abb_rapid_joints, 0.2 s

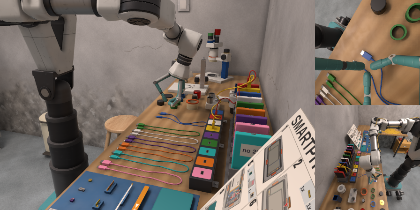R joints 93 0 -108 92 110 -74 84, 412 156 38, -33 -1 -95, 95 2 -33, 12, tips 0 -12 167, 11 6 168, -11 6 167. Torso joints 377. Base. Camera 611 -766 409, -23 90 -36, 97 25 -1
MoveAbsJ [92.6,0.5,-107.7,91.6,110.4,-73.6,83.9], vmax, fine, tool0;
g_MoveTo 11.8;
Set_thumb [0.0,-12.2,167.5];
Set_index [10.7,6.4,167.7];
Set_middle [-10.8,5.9,167.3];
Set_torso [376.6];
Set_base [0.0,0.0,0.0];

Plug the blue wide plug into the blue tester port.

MoveAbsJ [91.3,0.4,-108.0,91.2,110.0,-73.0,83.5], vmax, fine, tool0;
g_MoveTo 12.0;
Set_thumb [0.0,-12.4,167.7];
Set_index [10.9,6.6,167.9];
Set_middle [-10.8,5.8,167.8];
Set_base [0.0,0.1,0.0];
